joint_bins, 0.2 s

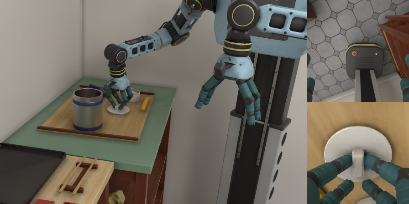R joints -45 34 31 111 41 -93 70, 177 -489 898, -21 -3 -98, 15 -99 0, 11, tips 18 -13 131, 19 14 131, -19 13 131, -19 -13 131. L joints 84 30 -83 96 -95 95 -24, 473 83 1132, 0 0 -100, 0 -100 0, 112, tips 19 66 131, 19 -66 131, -19 -66 131, -19 66 131. Torso joints 865. Base. Camera 1209 368 1435, -77 -52 -36, -58 81 7

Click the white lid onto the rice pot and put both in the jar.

128 128 128 128 128 128 128 24 128 125 128 128 130 128 128 126 128 128 130 128 128 128 128 128 128 128 128 255 128 128 128 128 128 128 128 128 128 128 128 128 128 128 128 128
